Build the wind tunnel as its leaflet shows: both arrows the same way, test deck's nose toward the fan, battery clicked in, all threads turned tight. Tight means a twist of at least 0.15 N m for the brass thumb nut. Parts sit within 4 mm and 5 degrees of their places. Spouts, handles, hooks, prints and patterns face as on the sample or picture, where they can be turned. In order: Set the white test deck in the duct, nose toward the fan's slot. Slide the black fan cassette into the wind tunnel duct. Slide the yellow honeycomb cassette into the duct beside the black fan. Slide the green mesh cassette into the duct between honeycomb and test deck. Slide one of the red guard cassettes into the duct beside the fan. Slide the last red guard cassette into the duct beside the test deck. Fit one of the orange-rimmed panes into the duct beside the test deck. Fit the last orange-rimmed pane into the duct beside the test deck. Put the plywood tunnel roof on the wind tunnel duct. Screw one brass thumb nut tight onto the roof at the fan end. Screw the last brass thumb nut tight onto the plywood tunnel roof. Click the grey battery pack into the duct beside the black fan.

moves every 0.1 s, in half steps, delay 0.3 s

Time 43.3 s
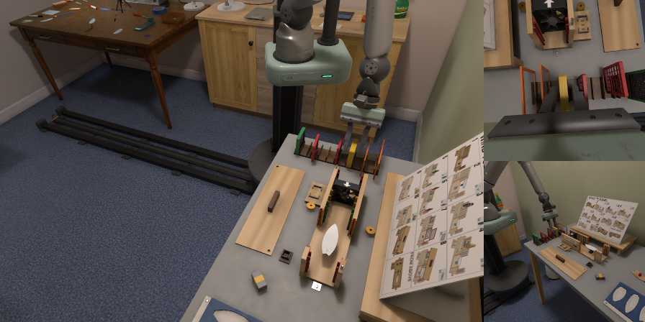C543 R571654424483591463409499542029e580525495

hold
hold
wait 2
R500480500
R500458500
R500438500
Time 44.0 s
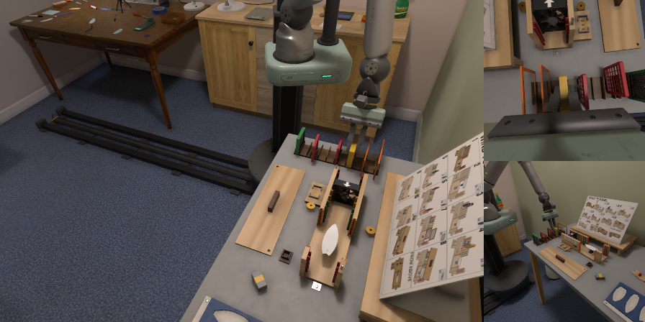C543 R571654424483591463409499542014e580525495

R499426499
R498426496500492500500
R498438490500480500500
R495458479500472500500
R490474469500468500500
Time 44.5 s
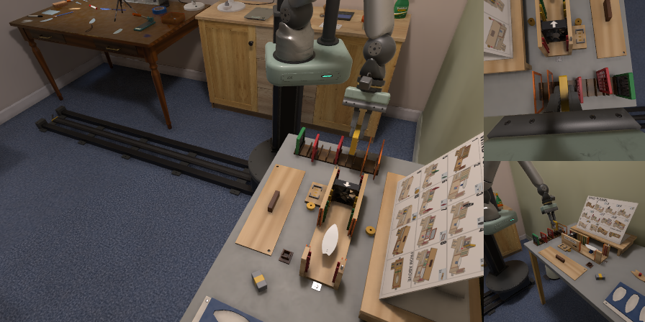C543 R571639424483591463409500541014e572517501

R488486460500464500500
R486490453500464500500
R485498454500464500500
R485500457500464500500
R487500458500464500500
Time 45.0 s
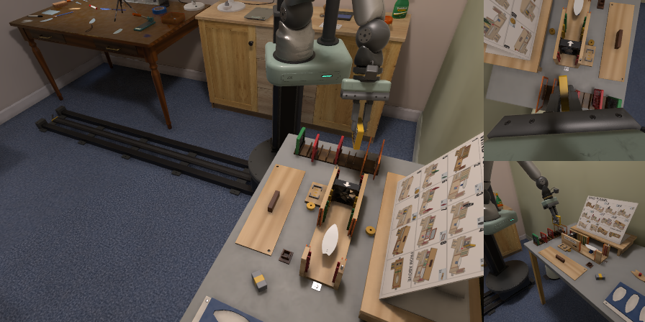C543 R569631416494591460401499512014e558512502

R487500458500464500500
R487500461500464500500
R487500461500464500500
R488500462501464499500
R488500462500464497500
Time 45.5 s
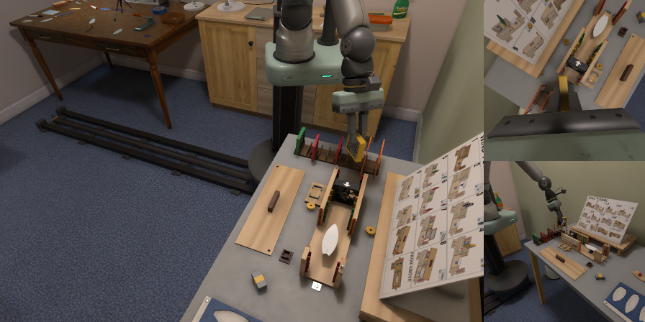C543 R565630404508591460403499478014e541516492

R485500463499464499500
R487500461499464501500e436546469
R485500457500466500500e440552468
R482500454500466500500
R481502453499464499500
